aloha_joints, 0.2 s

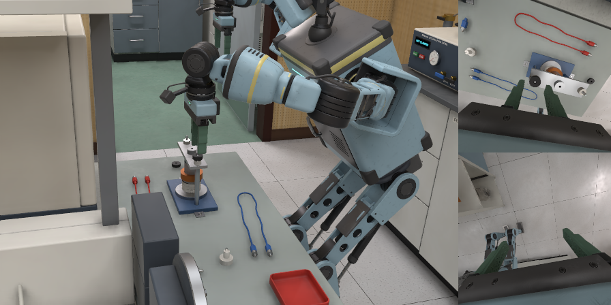R joints 60 115 -6 127 123 -96 31, 305 -421 215, 0 0 -100, 0 -100 0, 110. L joints 138 45 -92 78 -80 102 -145, 585 323 177, 0 0 -100, 3 -100 0, 41. Torso joints 359. Base. Camera 901 1500 716, -29 -86 -42, -95 30 4
[2.403, 0.780, -1.611, 1.356, -1.397, 1.778, -2.525, 0.37, 1.046, 2.006, -0.105, 2.214, 2.143, -1.674, 0.538, 1.00, 0.359, 0.000, 0.000, 0.000]

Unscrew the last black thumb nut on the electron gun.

[2.387, 0.784, -1.617, 1.368, -1.404, 1.758, -2.432, 0.34, 1.047, 2.007, -0.105, 2.215, 2.143, -1.674, 0.539, 1.00, 0.359, 0.000, 0.000, 0.000]
